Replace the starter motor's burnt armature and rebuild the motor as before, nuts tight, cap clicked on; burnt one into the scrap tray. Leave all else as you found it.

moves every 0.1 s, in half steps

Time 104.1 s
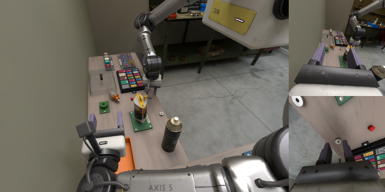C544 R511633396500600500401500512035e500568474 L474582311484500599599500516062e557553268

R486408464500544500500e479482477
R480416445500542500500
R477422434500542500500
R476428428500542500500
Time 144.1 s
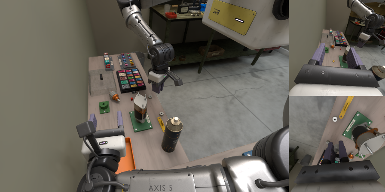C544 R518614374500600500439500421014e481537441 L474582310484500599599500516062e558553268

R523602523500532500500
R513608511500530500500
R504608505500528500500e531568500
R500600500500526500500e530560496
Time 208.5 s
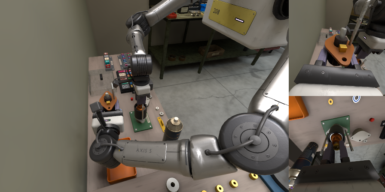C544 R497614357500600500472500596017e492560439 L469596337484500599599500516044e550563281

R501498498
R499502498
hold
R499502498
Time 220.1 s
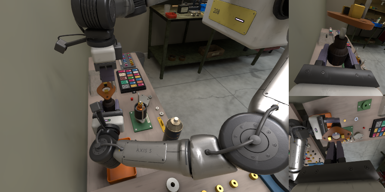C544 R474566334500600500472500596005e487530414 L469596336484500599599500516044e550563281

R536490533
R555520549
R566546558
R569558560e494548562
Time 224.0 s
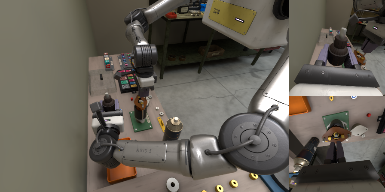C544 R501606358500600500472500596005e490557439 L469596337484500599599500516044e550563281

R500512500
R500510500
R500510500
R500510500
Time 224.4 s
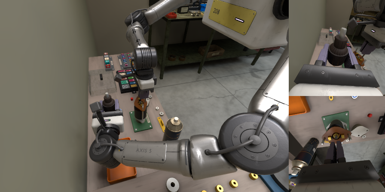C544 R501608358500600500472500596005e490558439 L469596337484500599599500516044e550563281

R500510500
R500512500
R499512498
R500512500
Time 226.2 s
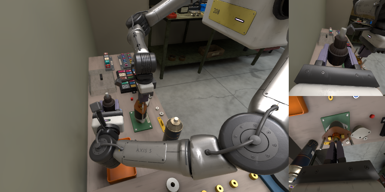C544 R500613358500600500472500596005e492560439 L469596337484500599599500516044e550563281

hold
hold
R500498500
R500482500 L501500496489500497500
R498460501 L503504489476498494500
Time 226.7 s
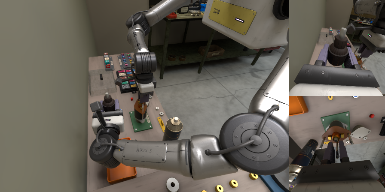C544 R501611358500600500472500596016e491560439 L469597336484503599599500516044e550562280

R494438500500496500500 L505510480467498495500
R490430503499492498524 L507520479465498493500
R474458511500488500500 L507526479462498492500
R456498521502484499500 L506530476462500492500
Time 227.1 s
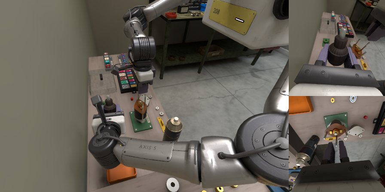C544 R498599359500600499467501594016e488554440 L471601332483530594598499518044e552555273

R443540526502484499500 L508534471462500492500
R437570528500486500500 L508534471462498492500
R438584530500486500500e506516523 L508534471463498494500
R437584528500486500500e507514517 L508534471465498493500
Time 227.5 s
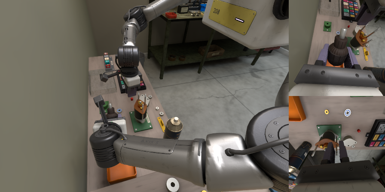C544 R485612365500600500456500590018e488556446 L472609326485556581598499519044e550547270

R437588526500486500500e510520507 L508534471464498491500
R442590524498486501500e513524501 L508532471462498492500
R454594521499486502500 L510532468462498492500e477458500
R465596516501486502500 L510532468462500492500
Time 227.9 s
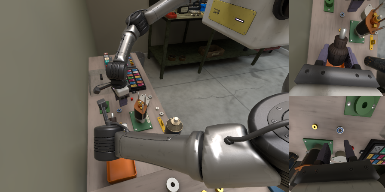C544 R472632371500600500447500585040e491561446 L474617319488577562598498521044e547539269

R479584508500488500500 L508532469462500492500
R490564503500492500500 L508532471462498492500
R498534501 L508532477462498492500
R499510498 L506534478462498492500
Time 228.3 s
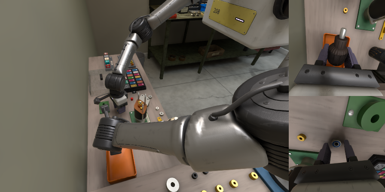C544 R469646372501600500441500581040e495566441 L476624313493593537598499522044e541533272

L503534482463498494500
L504534484463498494500e469496531
L503534487465498493500e474514532
L504534491467498493500e476520534
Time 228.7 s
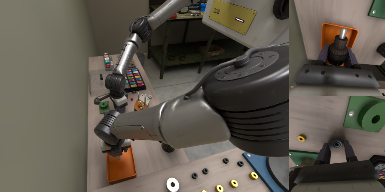C544 R469646372500600500441500581040e495566441 L477632309497599510597500524044e534532279

L501520496478500496500e484514523
hold
L499498498
hold
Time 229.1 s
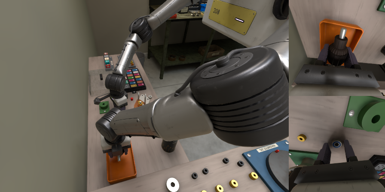C544 R469646372500600500441500581040e495566441 L477635309499600500597501524044e532534282

hold
L504502486e511510489
L510510468e523522479
L511524466e521528486
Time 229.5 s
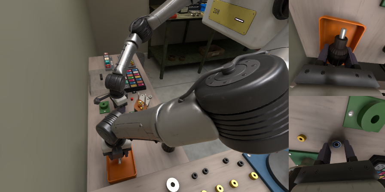C544 R469646372500600500441500581040e495566441 L478636305499600500597501524044e534536280

L506536478
R499500502 L502540491
L499540498500500500500
L500530500
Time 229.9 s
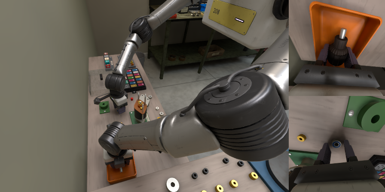C544 R469646372500600500441500581040e495566441 L479645302500600500597500524044e536543282

L500518500
L498506499
hold
L502506501
hold
R500500500500500500496
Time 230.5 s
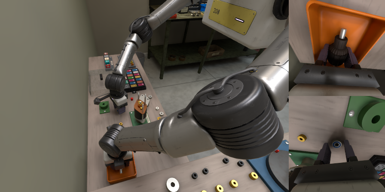C544 R469646372500600500441500581040e495566441 L479647302499600500597501524044e535545283

R498510499
R496520499
R498516499
R500506500
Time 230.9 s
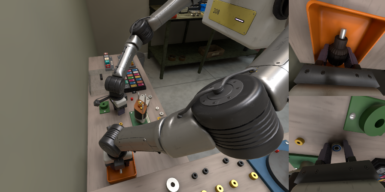C544 R468649372500600500441500581036e496568440 L479647302499600500597501524044e535545283

hold
hold
R500500500498500501464 L504506501499500498510
L504506501499500498507
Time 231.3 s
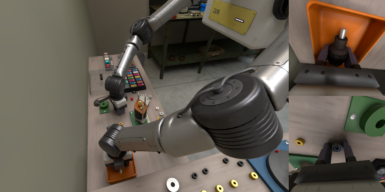C544 R468649371500600500441500581036e497568440 L479647302500600500597500524044e535545283

hold
hold
hold
hold
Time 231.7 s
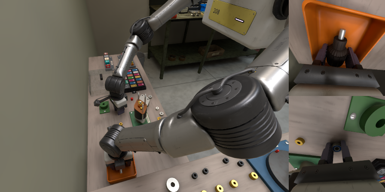C544 R468649371500600499441501581025e497568440 L479648302500600500597500524051e535545283

R500498500
R500480500500502500500 L500484500
R500456500500504500500 L500464500
R498428501502506499500e474466524 L497452497
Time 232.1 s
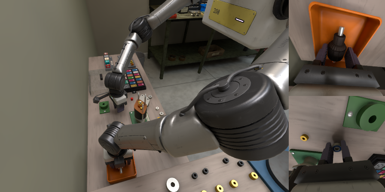C544 R469643371500600499443500582025e495566442 L479643302500600500597500524051e536542281

R498408501502510499500e469456530 L495450491
R505396496500512500500e473456528 L488446479
R515396494500512500500e477460521 L479442462
R534406482500512500500e482468509 L478450458
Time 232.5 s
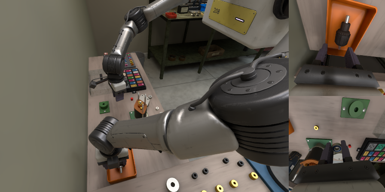C544 R471620370499600500451500587025e489556448 L476630296500600500597500524051e537534277

R556420472499512498500e488478495 L483464467
R569428466501512498500 L491480482
R571430464502512499500
R571432464500512500500
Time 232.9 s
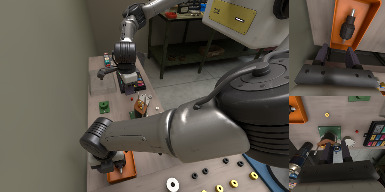C544 R484606364500600500458500591025e487552445 L474627293500600500597500524051e537532275

R569436466499512498500
R556460472499510498500
R542494480500510500500
R526538489500510500500
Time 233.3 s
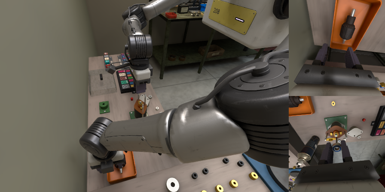C544 R497598357500600500467500594025e487552439 L474627293500600500597500524051e537532275

R511572495500510500500
R502576499500508500500e516532500
R500558500500506500500e512522499
R498532501e506512500
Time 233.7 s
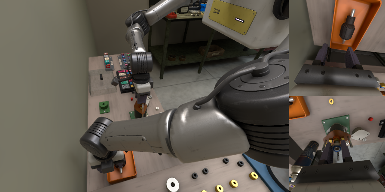C544 R497613357500600500472500596025e491559438 L474627293500600500597500524051e537532275

R500512500
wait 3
R500500500
R500502500
R499504498
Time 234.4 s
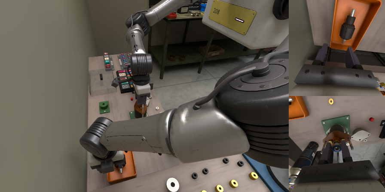C544 R497614357500600500472500596025e491560438 L474627293500600500597500524051e537532275

R499506498
R500506500
R501506502
hold
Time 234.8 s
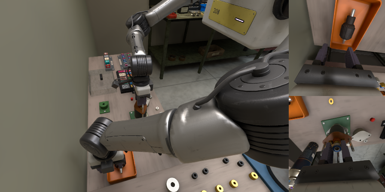C544 R497615357500600500472500596025e492560438 L474627293500600500597500524051e537532275

hold
R500502500500502500510
hold
R500502500500500500500
hold
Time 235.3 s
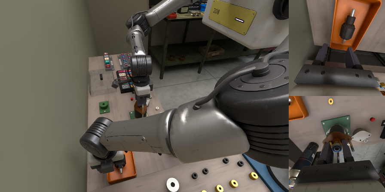C544 R497615357500600500473500596034e492560438 L474627293500600500597500524051e537532275

hold
R500496500
R500492500
R500490500
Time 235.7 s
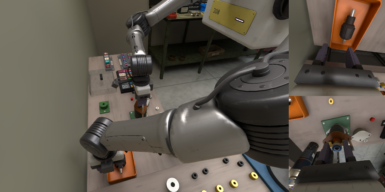C544 R497614357500600500472500596035e492560438 L474627293500600500597500524051e537532275

R500490500
R500492500
R500492500
R500494500
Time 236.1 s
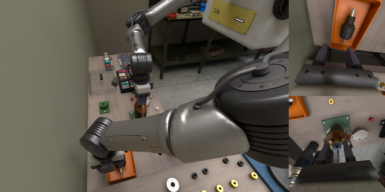C544 R497612357500600500473500596035e491559438 L474627293500600500597500524051e537532275

hold
R500500500500500500478
hold
hold
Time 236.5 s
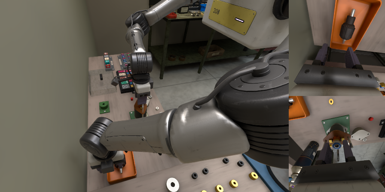C544 R497612357500600500473500596034e491559438 L474627293500600500597500524051e537532275

hold
hold
hold
hold
R500504500
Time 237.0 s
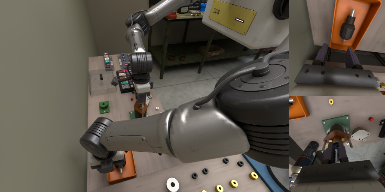C544 R497612357500600500473500596013e491559438 L474627293500600500597500524051e537532275

R500508500
R500510500
R500510500
R500516500
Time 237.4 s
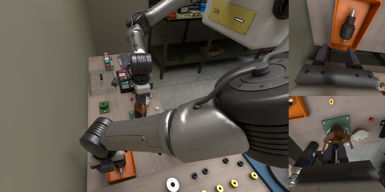C544 R497613357500600500472500596013e492560438 L474627293500600500597500524051e537532275

R500520500
R501524502
R501530502
R503534503
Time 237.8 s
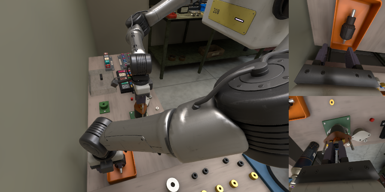C544 R497613356500600500472500596013e492560438 L474627293500600500597500524051e537532275

R503536503
R503540503
R503542503
R503542503
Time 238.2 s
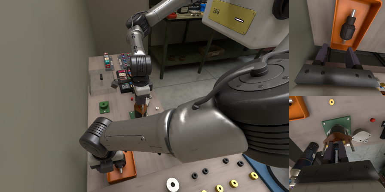C544 R497614356500600500472500596013e492561438 L474627293500600500597500524051e537532275

R503544503
R504500499500500500500
R502500501 L504502499
R500502500
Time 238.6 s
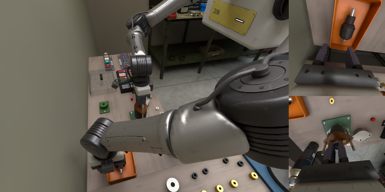C544 R498614356500600500472500596013e492561438 L474627293500600500597500524051e537532275

hold
hold
hold
R501478502500496500500
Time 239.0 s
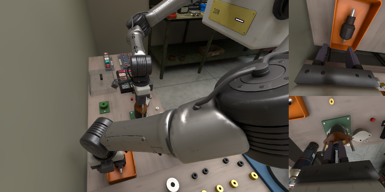C544 R497614357500600500472500596013e492561438 L474627293500600500597500524051e537532275

R501452502500488500540
R498428501500476500540
R499416504500468500540
R504432522500464500540
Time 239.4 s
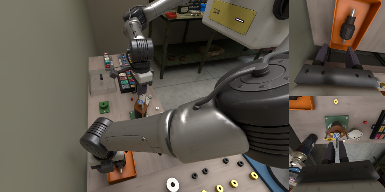C544 R497598358500600499454501589019e488554439 L474627293500600500597500524051e537532275

R506462542500464500540e481468536
R510498566502464499540
R511522584500462500540
R514538594500462500500
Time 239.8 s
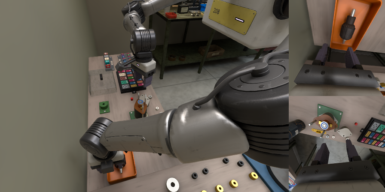C544 R500598373500600499431500572055e486550451 L474627293500600500597500524051e537532275

R513544592502462499500
R511560568502460499500
R507580540500460500500
R503594518500462500500e513524511
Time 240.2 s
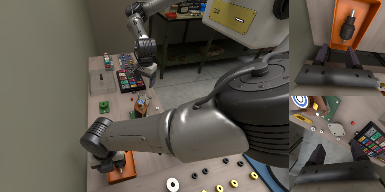C544 R502611386500600500414500551072e488553466 L474627293500600500597500524051e537532275

R500600506500462500500
R498600501500462500500
R502596499500464500500
R502574499500472500500
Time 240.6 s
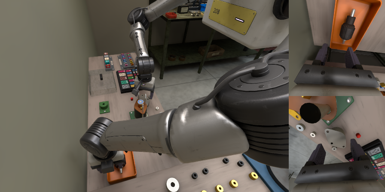C544 R502635387500600500402500522072e492560463 L474627293500600500597500524051e537532275

R500552500500482500500
R498524499500492500500
R500508500
hold
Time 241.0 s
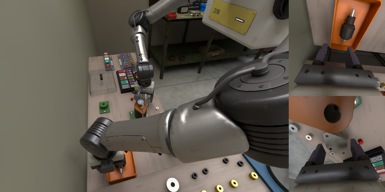C544 R502640386501600500401500516072e493563462 L474627293500600500597500524051e537532275

hold
hold
hold
R500510500498498501497
R500520500
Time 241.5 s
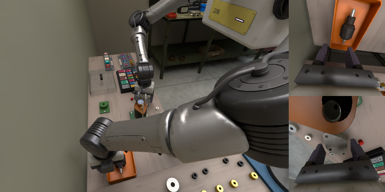C544 R502641386500600500401500516072e493563462 L474627293500600500597500524051e537532275

R502524499500498500500
R501522498
R499514498
hold
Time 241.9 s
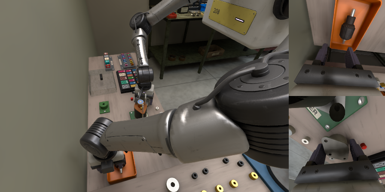C544 R502645386500600500401500515069e495565461 L474627293500600500597500524051e537532275

hold
R500500500500498500460
R500500500500498500460
R500500500500500500460
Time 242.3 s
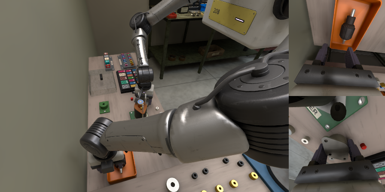C544 R502645386500600500401500514059e495565461 L474627293500600500597500524051e537532275

R500500500500500500490
R500496500500500500490e495492497
R500476500500500500490
R499452498
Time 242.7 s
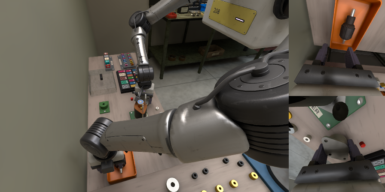C544 R502642386500600500401500514059e494564461 L474627293500600500597500524051e537532275

R498426501
R500406500500502500500
R500398500
R499396498e474448509
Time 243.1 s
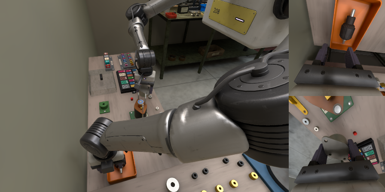C544 R502621386500600500401500515059e489555464 L474627293500600500597500524051e537532275

R498396494e473446501
R496398485e476450490
R494408464e479456469
R493420444
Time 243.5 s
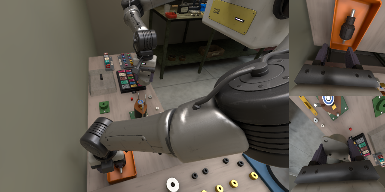C544 R501600381500600500401500515059e484544462 L474627293500600500597500524051e537532275

R489440422
R487462410
R487486410
R488508420
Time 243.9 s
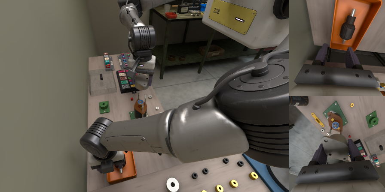C544 R498593362500600500401500515059e482541444 L474627293500600500597500524051e537532276

R492528448
R496536478499502502500
R499526496
R500510500500500500500
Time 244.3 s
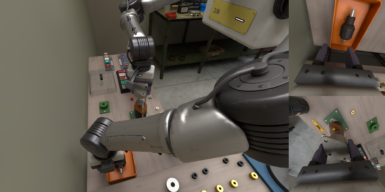C544 R498599357500600500401500516059e484544437 L474627293500600500597500524051e537532276

hold
hold
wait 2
R500502500
R500506500
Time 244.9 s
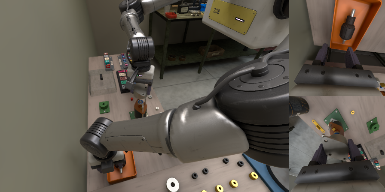C544 R497599357500600500401500515059e484544437 L474627293500600500597500524051e537532275

R501510502
R500510500
R500510500
R500510500
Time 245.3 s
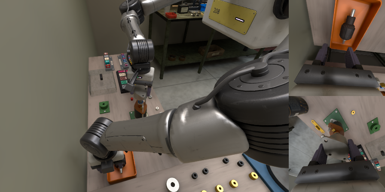C544 R497601357500600500401500515059e485545437 L474627293500600500597500524051e537532275

R500510500
R500510500
R500510500
R500510500
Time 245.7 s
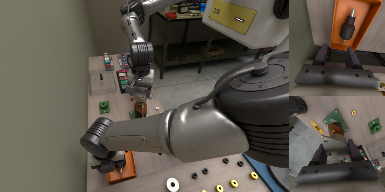C544 R497604357500600500401500515059e485547437 L474627293500600500597500524051e537532275

R500510500
R500510500
R500510500
R500508500
